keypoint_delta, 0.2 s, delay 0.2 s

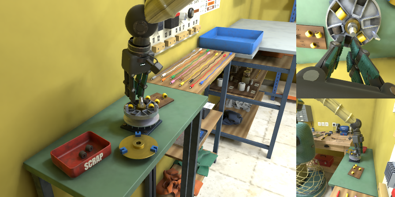R -47 343 710, -13 98 18, -84 -1 -54, 17. Camera 1294, 0 46 89, 100 1 0

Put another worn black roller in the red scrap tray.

R498511501501500501501500501
